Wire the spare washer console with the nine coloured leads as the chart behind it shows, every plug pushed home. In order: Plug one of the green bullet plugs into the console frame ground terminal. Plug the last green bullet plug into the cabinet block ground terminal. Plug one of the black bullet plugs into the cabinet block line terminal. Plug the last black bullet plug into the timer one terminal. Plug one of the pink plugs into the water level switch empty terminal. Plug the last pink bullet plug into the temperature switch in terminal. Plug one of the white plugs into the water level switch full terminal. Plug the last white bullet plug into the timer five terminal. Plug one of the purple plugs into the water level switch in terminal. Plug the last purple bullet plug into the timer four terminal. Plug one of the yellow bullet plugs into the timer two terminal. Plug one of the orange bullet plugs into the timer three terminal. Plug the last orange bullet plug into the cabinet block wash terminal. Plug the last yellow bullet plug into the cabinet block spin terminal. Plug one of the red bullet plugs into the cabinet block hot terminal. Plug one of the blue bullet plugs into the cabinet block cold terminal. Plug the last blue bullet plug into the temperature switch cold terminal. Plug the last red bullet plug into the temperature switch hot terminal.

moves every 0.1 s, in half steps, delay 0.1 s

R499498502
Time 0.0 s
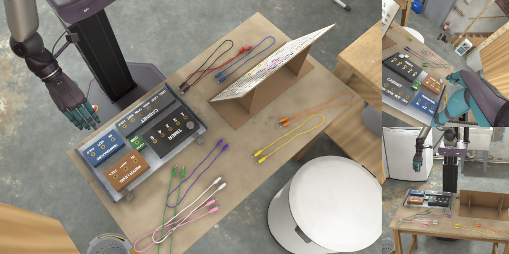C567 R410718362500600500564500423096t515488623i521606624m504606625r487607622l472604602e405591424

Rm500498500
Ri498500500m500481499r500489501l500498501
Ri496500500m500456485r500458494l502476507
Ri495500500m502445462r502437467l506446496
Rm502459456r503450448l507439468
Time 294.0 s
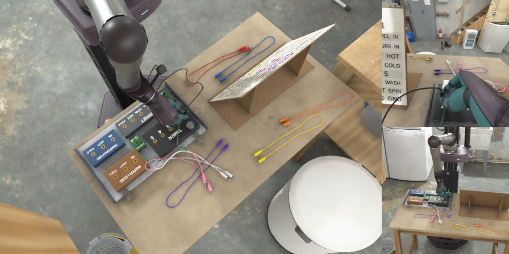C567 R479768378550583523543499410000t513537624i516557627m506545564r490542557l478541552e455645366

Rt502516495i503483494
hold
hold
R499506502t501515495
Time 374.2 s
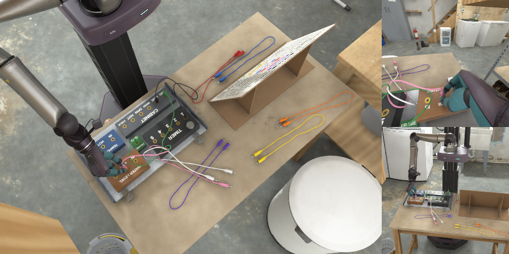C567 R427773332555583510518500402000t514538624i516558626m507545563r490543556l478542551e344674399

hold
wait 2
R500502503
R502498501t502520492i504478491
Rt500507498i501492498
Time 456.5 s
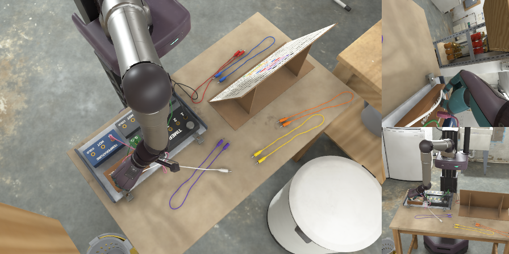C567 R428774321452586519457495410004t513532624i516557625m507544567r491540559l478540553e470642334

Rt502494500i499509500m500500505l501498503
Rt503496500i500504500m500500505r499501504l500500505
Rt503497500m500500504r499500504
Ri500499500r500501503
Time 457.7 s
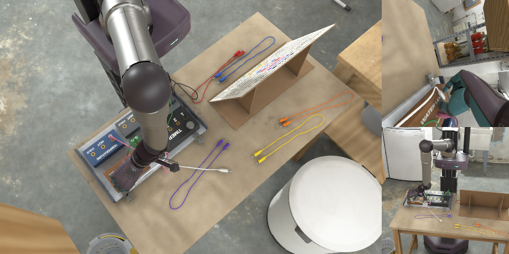C567 R428774321452586519457496410013t514527624i515565625m507543574r490540566l478539560e470642334

R503486502496496495500t503500500
R502496501t499503500
R499508502t498503499
R499514502t498502499
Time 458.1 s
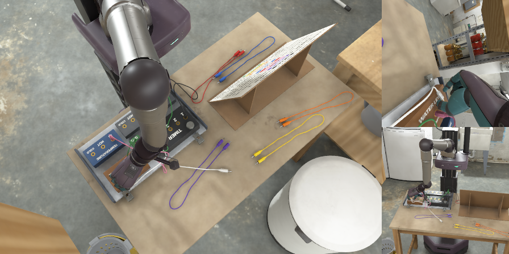C567 R429773321454587516459495409013t518526625i515565625m507543574r490540566l478539560e469640335

R499514502t498501500
R499512502
hold
hold
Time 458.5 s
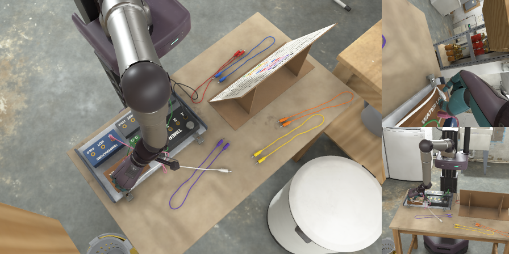C567 R429774321454587516459495409010t513529624i515565625m507543574r490540566l478539560e470642334

Rt503504500i500496500
hold
Rt503504500i500495500
Rt503505500i501495500
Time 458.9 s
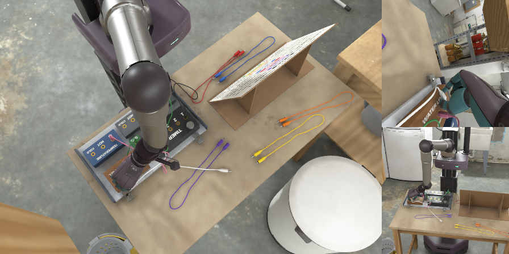C567 R429775321454587517459495409007t512531624i515563626m507543574r490540566l478539560e470642334

Rt503505500i501494500
Rt503505500i501494500
Rt503505500i501493500
Rt502505500i501492499
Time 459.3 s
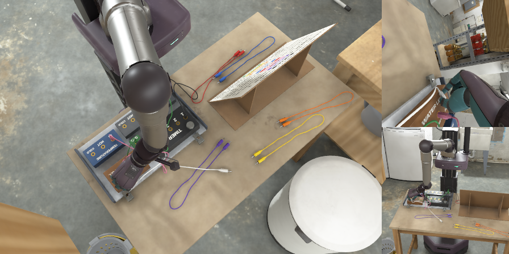C567 R429774321453587516459494409002t513535624i515560626m507543574r490540566l478539560e470642334

Rt502503499i501494498
Rt503507497i502490496m500500498r500500498l501500498
Rt503509497i502488496m500500497r500500497
Ri502488496m500500497l501500497
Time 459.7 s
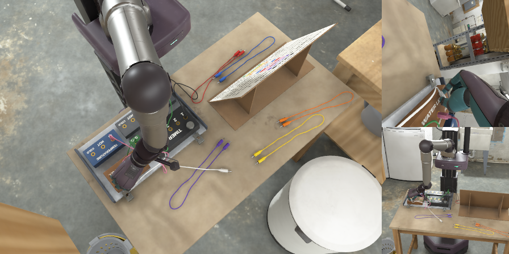C567 R429774320453587516459494409000t513537624i516559626m507543573r490540565l479539559e470642334

Rt502508498m500500497r500500497
Ri502488496m500500497r500500497l501500497
hold
Rm500500497r500500497l500500498
Rm500500497l500500498
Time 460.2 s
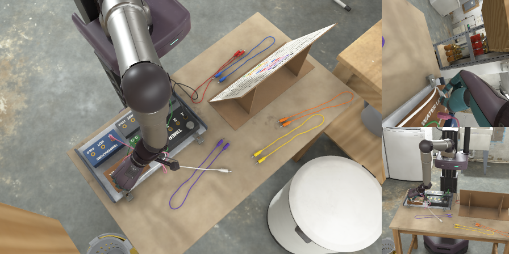C567 R429774320453587516459494409000t514537624i516558626m507544569r490540561l479539555e470642334

hold
Rm500500497r500501498l500501498
R499504504
R498502503t501506498i501491497
Rt500502499i500497499m500500501r500500501l500499501
Rt500499500i500501500m500500502r500499501
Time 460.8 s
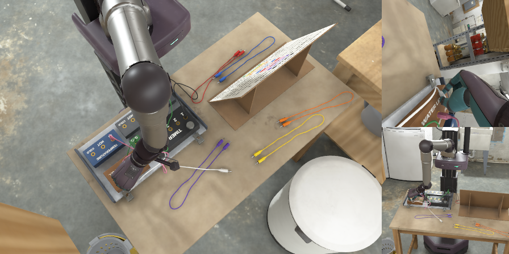C567 R429774320453587516459494409000t514537624i516558626m507544564r490541557l479540552e470642334

Rt500497500i499504500
R499500502t500495500i499506500
Rt501492500i499508499m500499503r500500502l500500503
Rt502492500i499508499m499500505r500501505l501500503
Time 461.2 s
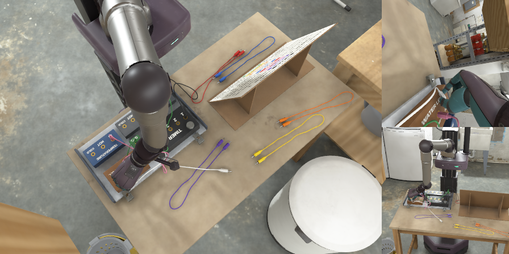C567 R429774321454587516459495409003t513534624i515561626m507544566r490540558l478539553e470642334

Rt503493500i500503499m499500505l501499503
R499500502t503494500i500499500m500500505l501500502
Rt503496501m500500502r500500502l500500502
Rm500500502r500500502
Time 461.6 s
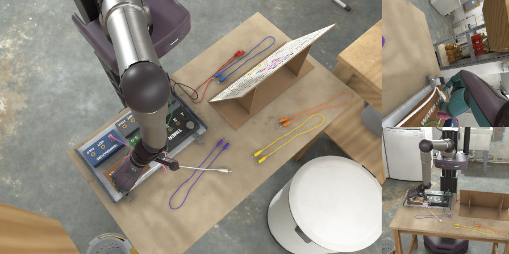C567 R429774320454587516459495409013t514527623i515567625m506543572r490541563l479538557e470642334

Rl500500502
Rt503498501r500500502
hold
Rt503499501
R499502502501500506500
R501500498506500516500
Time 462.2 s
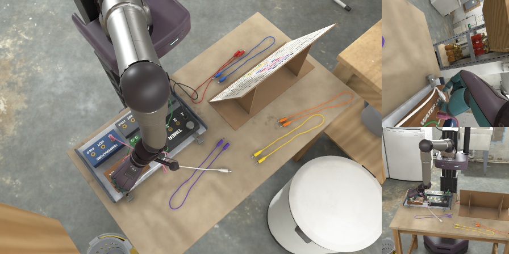C567 R429774320454587517459495409013t514527624i515566625m506543574r490540566l479539559e469642334

R504500498510500527500t503499501
R504500498514500532500
R506502499515500535500t502501500
R506502499516500536500t502502500
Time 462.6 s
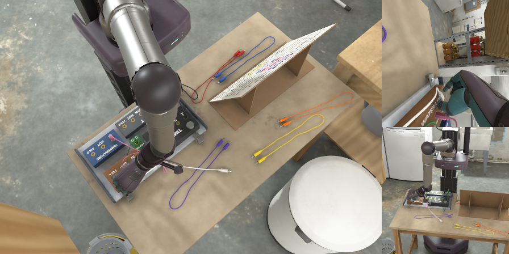C567 R429774320442578521459495409014t517526625i515566625m506543574r490540566l479539559e474645335

R506502499516500536500
R504500498515500535500t499502499
R503502500511500530500t498502499
R502506501
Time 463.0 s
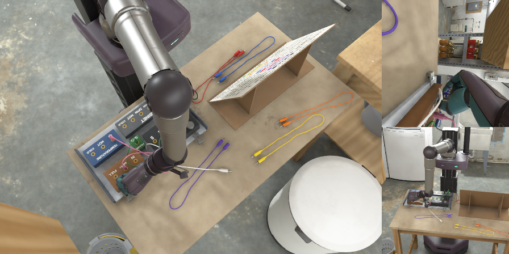C567 R429773320427563528460494408011t517528625i515566625m506543574r490540566l479539559e480651336

R502510501504500508500t498500500
R499514502t499500500
R499514502
R499514502
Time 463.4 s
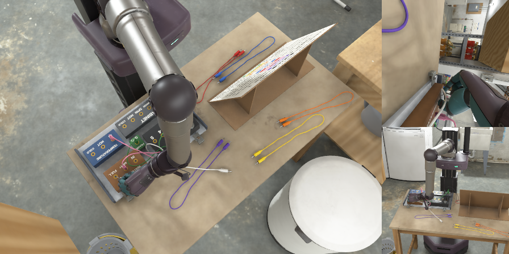C567 R429775320424558529461495408011t514529624i515566625m506543574r490540566l479539559e481656336

R499512502
Ri500499500
Rt503504500i500496500
hold
Ri500495500
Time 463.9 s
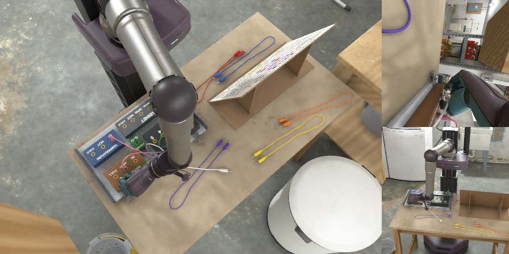C567 R429776320423557529461494408010t512529624i515565625m506543574r490540566l479539559e482657336

Rt503504500i501494500
Rt503504501i501493500
Rt503504500i501492499
Rt503505500i501491499
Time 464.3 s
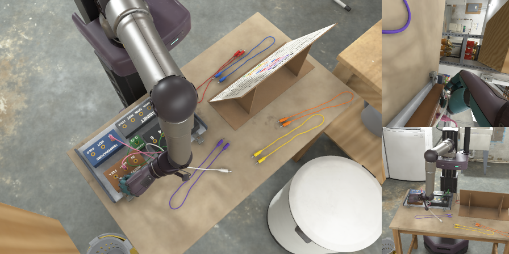C567 R429775319423557529461494408006t512533624i515563627m506543574r490540566l479539559e482657336

Rt503506500i502490499
R497510505i502489499
Rt503506500i502489498
Rt503504499i502489497r500500499
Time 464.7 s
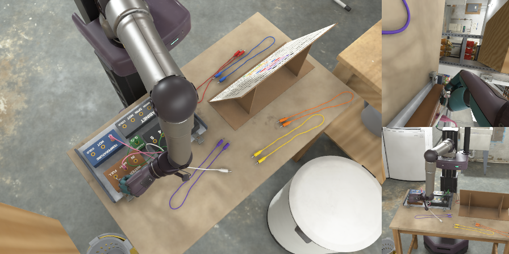C567 R429775319423557529461493408000t513537625i515561628m506543574r490540566l479539559e482657336

Rt503508497i502485495m500500498r500500497l500501498
Rt504510496i503484495m500500497l501500497
Rt503511497i503482495m500500497r500500497l501501497
Rm500500497r500500497l501501497
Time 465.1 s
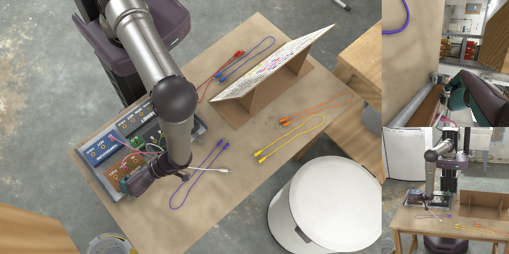C567 R429775319423557528461493408000t513538624i515560627m506543572r491540564l479539558e482657336

Rm500500497
Rm500500497r499500497l500500498
Rm500500497r499500497l500500498
Rt503512496i503481494m500500497l500500498
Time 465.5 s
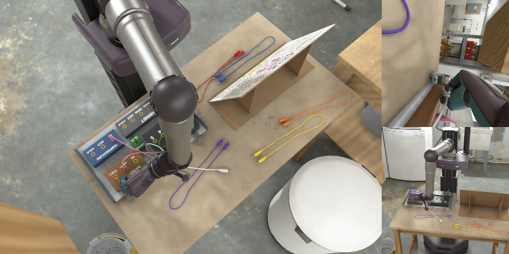C567 R429775319423557529461493408000t513538625i515560627m506543568r490540561l479540555e482657336

Rt503516494i504476492m500500497r500501498l500501498
R498506506t504517494m500500497r500501498
R498490503i505476491m500501498l500501499
R498468503r500501499l500501499
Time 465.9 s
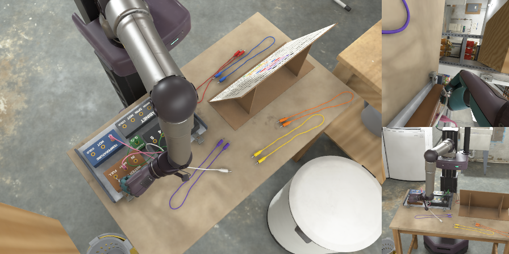C567 R429775319423557529461493408000t513539624i515560627m506543565r490541558l479541552e482657336

R497440500496500492500
R497422500490500486500t502514495i503484495m500501499r500501499
R496420502484500474500t501511497i502489497r500501499
R493426503480500466500
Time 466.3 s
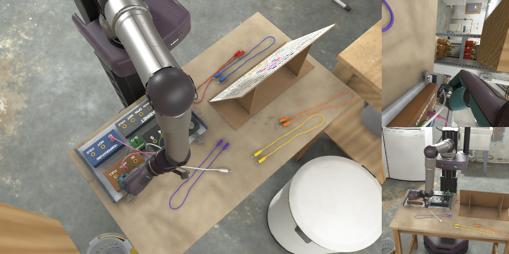C567 R429768319425561528461494408000t514536625i516557627m506545563r490542557l478542551e480648337

R491434506476502461500t501512496m500500501r500501500
R490444507476504458500t502512496
R489452509477504457500r500500501l500500501
R486458510477504457500
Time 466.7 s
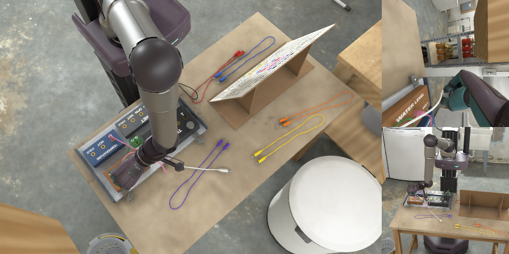C567 R429757319440578519459490410000t514536625i516558627m506545564r490543556l478542551e474630341

R481464513477506457500
R477470515478506455500e411442515
R474476519478506455500e396450512
R472480519478506455500e381460512
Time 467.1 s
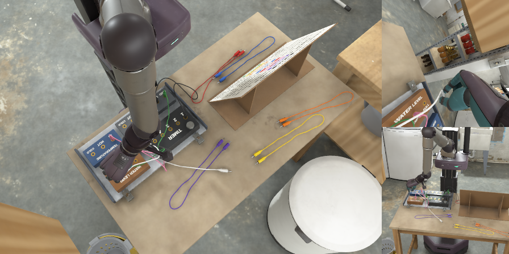C567 R427751320462592509454489412000t514536625i516558627m506545564r490543557l478542552e463618345

R472486519478506455500t502514496i502486496e371472509
R472492519478506455500t502515495i502485495r500500499l501500499
R474502519478504455500t502517494i502483494m500500499
R476512517479504453500t503519494i503483494
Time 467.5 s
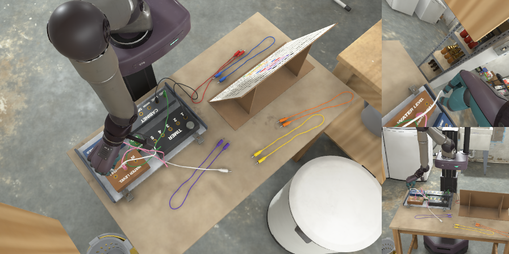C567 R423749323487599498448491415000t514536625i516557627m506545564r490543557l478542552e443612346

R480520515479502453500t503520493i504481493
R484524513477502452500i504480493r499501499
R486526512476502454500i501480492
R487528511476502454500i498480492
